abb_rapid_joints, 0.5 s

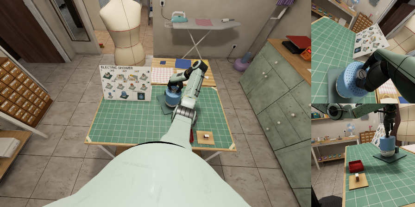R joints 20 47 55 37 -99 -81, 733 -108 1055, 0 0 -100, 37 93 0, 20, tips 22 29 148, 20 83 150, 8 54 76, -14 51 68. Torso joints 780. Camera 101 3 1750, 58 3 -81, 5 -100 0
MoveAbsJ [20.1,47.5,54.8,37.3,-98.8,-81.3], vmax, fine, tool0;
g_MoveTo 20.2;
Set_thumb [21.9,29.1,148.5];
Set_index [20.4,83.3,149.6];
Set_middle [8.3,53.6,76.4];
Set_ring [-13.7,50.6,67.7];
Set_torso [779.9];

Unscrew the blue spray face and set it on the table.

MoveAbsJ [19.2,57.8,34.0,36.0,-100.7,-100.5], vmax, fine, tool0;
g_MoveTo 5.6;
Set_thumb [21.2,56.4,140.3];
Set_index [24.0,58.0,142.5];
Set_middle [8.3,54.6,75.4];
Set_ring [-13.7,51.6,67.7];
